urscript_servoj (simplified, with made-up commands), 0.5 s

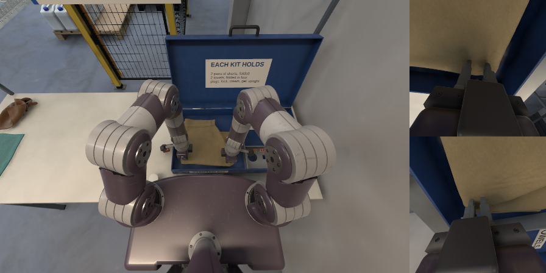R joints -14 23 71 86 -136 0 61, 304 -127 839, 0 0 -100, 100 -1 0, 14. L joints -17 31 59 89 -148 -1 74, 326 105 841, 1 -1 -100, -100 2 -1, 30. Torso joints 810. Base. Head 0 62. Camera 1 0 1666, 47 0 -88, 0 -100 0
right: servoj([-0.2501, 0.4033, 1.2427, 1.4958, -2.3820, 0.0018, 1.0717])
right: rq_move(217)
left: servoj([-0.2991, 0.5405, 1.0349, 1.5507, -2.5862, -0.0116, 1.2986])
left: rq_move(173)
set_torso([0.810])
set_base([0.000, 0.000, 0.0000])
set_head([-0.0014, 1.0836])

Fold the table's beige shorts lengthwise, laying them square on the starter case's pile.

right: servoj([-0.2890, 0.5195, 1.0125, 1.6670, -2.3381, 0.0566, 1.0677])
left: servoj([-0.3411, 0.7143, 0.6885, 1.8036, -2.5013, 0.0789, 1.2571])
left: rq_move(162)
set_torso([0.808])
set_base([0.000, 0.000, 0.0001])
